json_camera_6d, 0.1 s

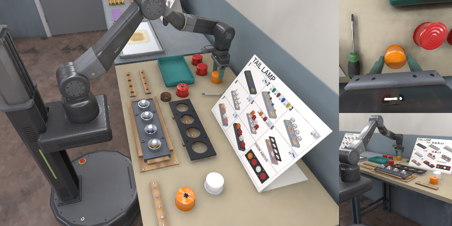R 246 -197 1259, 0 73 68, -25 -66 71, 63. Base. Camera 760, 0 -73 -69
{"arm": {"position": [0.246, -0.197, 1.259], "rotation": [-0.969, 0.166, -0.180, -0.245, -0.664, 0.706], "gripper": 0.063}, "base": [0.000, 0.000, 0.000]}

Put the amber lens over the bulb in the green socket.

{"arm": {"position": [0.245, -0.197, 1.259], "rotation": [-0.969, 0.165, -0.181, -0.245, -0.664, 0.706], "gripper": 0.052}, "base": [0.000, 0.000, 0.000]}
